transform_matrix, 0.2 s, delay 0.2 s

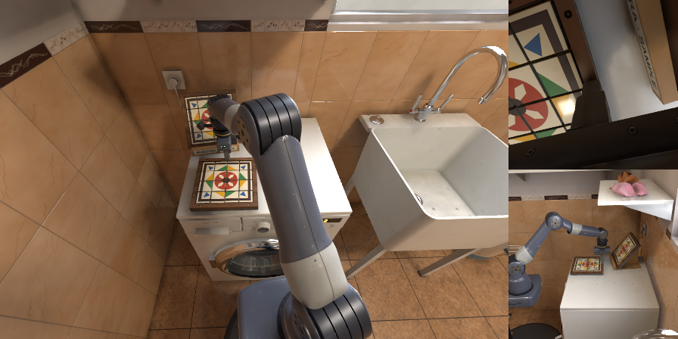R 610 186 40, 0 0 -100, 100 -8 0, 0. Base. Camera 20 145 621, 66 -7 -75, -11 -99 0
matrix: 0.076 0.997 0.001 0.610 0.997 -0.076 -0.003 0.186 -0.003 0.001 -1.000 0.040; gripper: 0.000
base: 0.000 0.000 0.000

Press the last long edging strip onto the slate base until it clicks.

matrix: 0.076 0.997 0.001 0.608 0.997 -0.076 -0.002 0.186 -0.002 0.001 -1.000 0.026
